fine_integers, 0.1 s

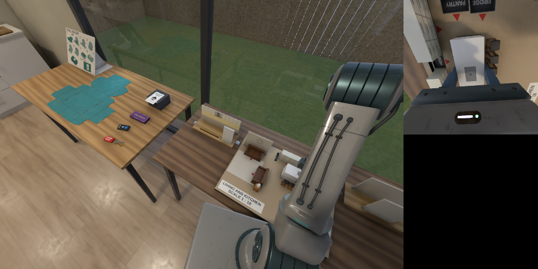R 441 -174 64, 0 0 -100, -96 26 0, 56. Base. Camera -3 172 778, 60 19 -78, 30 -95 0
44060,-17431,6407,19041,-24959,24,5576,0,0,0

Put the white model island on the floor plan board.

43968,-17459,5699,19040,-24972,37,4267,3,0,3
